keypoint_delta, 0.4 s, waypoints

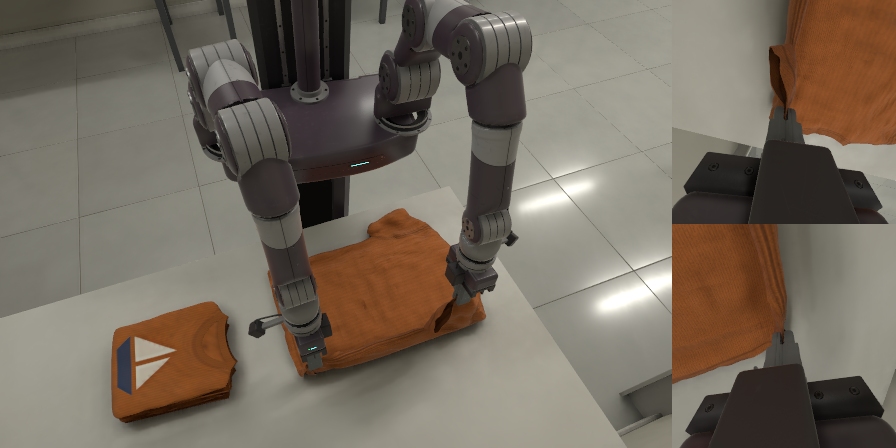R -44 866 274, 12 96 -27, 32 -29 -90, 3. L 261 803 387, 4 99 -13, -34 13 93, 3. Base. Camera 1732, 0 82 58, 100 0 0

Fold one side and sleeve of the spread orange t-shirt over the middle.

R486510534516487463512485473 L482511551504500490506496482 B500500500
